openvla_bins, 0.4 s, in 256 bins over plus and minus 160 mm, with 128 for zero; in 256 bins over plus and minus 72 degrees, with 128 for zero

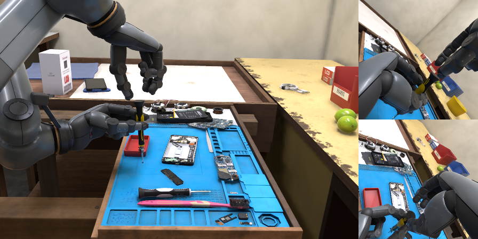R -78 -59 641, 6 92 39, 72 -31 62, 31, tips 17 23 123, 26 71 125, 6 70 124, -13 40 66. L -78 5 663, 99 11 -2, -6 40 -91, 8, tips 17 -32 123, 24 -57 125, 6 -56 125, -14 -42 56. Camera 353, 3 -93 -36

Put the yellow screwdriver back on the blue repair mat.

143 128 100 130 131 127 82 128 128 128 128 128 128 128 128 128 128 128 128 128 128 128 128 128 128 0 128 128 128 128 128 128 128 128 128 128 128 128
